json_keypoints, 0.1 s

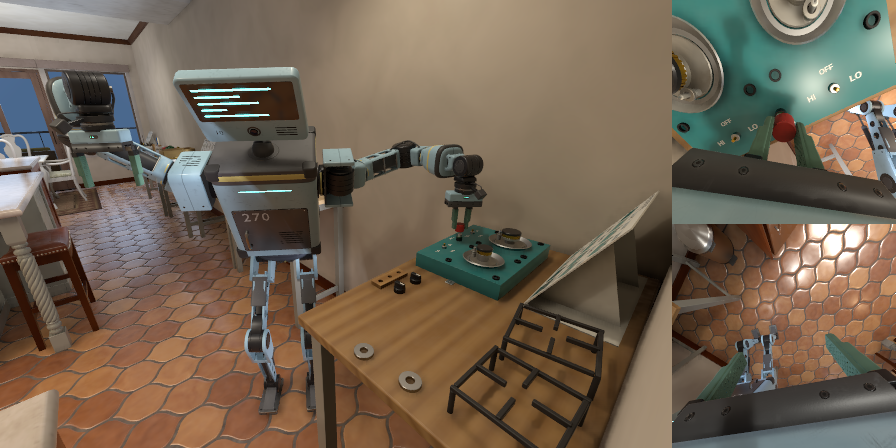R 374 -324 1196, 0 0 -100, 0 -100 0, 110. L 175 663 959, 1 -1 -100, -9 -100 0, 29. Base. Camera 1129 181 1343, -94 5 -35, 6 100 -2
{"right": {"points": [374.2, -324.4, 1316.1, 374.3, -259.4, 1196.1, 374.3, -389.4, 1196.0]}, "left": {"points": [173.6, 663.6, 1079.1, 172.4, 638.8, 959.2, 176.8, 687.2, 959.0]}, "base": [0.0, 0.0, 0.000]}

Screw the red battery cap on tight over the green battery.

{"right": {"points": [374.4, -324.5, 1315.8, 374.5, -259.5, 1195.8, 374.4, -389.5, 1195.8]}, "left": {"points": [171.8, 667.5, 1074.1, 171.0, 657.8, 954.1, 172.5, 678.0, 954.2]}, "base": [0.2, 0.1, 0.000]}
